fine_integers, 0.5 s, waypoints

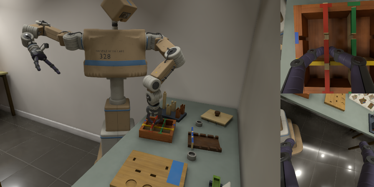R 228 -369 382, 46 58 -67, 89 -33 32, 126, tips 0 -74 146, 0 74 147. L 288 236 63, -39 11 -91, 36 93 -5, 2, tips 0 9 145, 0 -10 146. Base. Camera 1258 63 596, -94 8 -33, 8 100 1
22836,-36902,38173,-21196,-17051,-11714,12610,0,-7440,14611,0,7364,14674,28845,23607,6318,-5088,-26749,-446,165,0,856,14453,0,-969,14552,0,0,0

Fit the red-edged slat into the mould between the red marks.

22838,-36910,38166,-21199,-17049,-11695,12610,0,-7436,14613,0,7360,14675,28851,23559,5042,-5100,-26775,-434,0,0,-1558,13046,0,2914,11855,-3,2,0
